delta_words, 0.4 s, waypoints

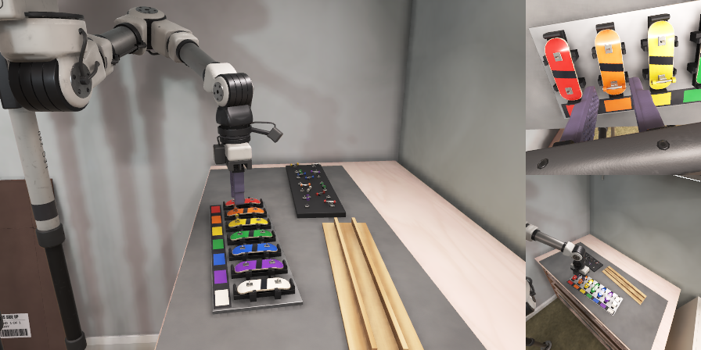R -61 306 791, 0 100 0, 22 0 -97, 34. Base. Camera 375, -1 31 95, 100 2 0

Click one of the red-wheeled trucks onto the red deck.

R right 92 up 18 away 24 ccw 26 B500500500
